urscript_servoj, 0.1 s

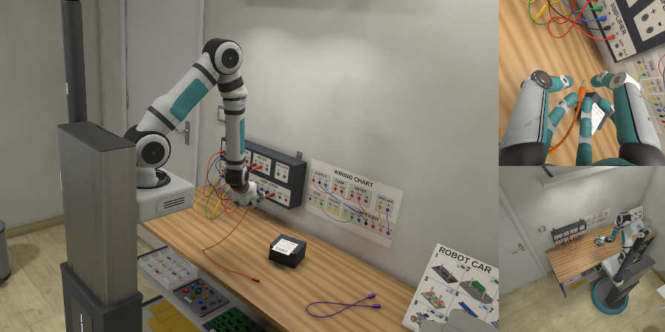R joints 13 35 139 -43 -41 107, 531 6 1003, 64 31 -70, 30 -94 -14, 39, tips 0 -36 147, 35 -11 147, 22 29 147, 5 8 144, -10 -9 146. Torso joints 844. Base. Camera -550 -998 1688, 68 65 -34, 71 -70 9
servoj([0.2295, 0.6108, 2.4211, -0.7518, -0.7096, 1.8708])
rq_move(192)
set_thumb([0.000, -0.036, 0.147])
set_index([0.035, -0.011, 0.147])
set_middle([0.022, 0.029, 0.147])
set_ring([0.005, 0.008, 0.144])
set_little([-0.010, -0.009, 0.146])
set_torso([0.844])
set_base([0.000, 0.000, 0.0000])

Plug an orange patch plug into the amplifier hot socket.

servoj([0.0613, 0.6474, 2.3666, -0.4607, -0.6845, 1.8203])
rq_move(198)
set_ring([-0.002, -0.002, 0.142])
set_little([0.000, 0.002, 0.139])
set_base([0.000, 0.000, 0.0001])
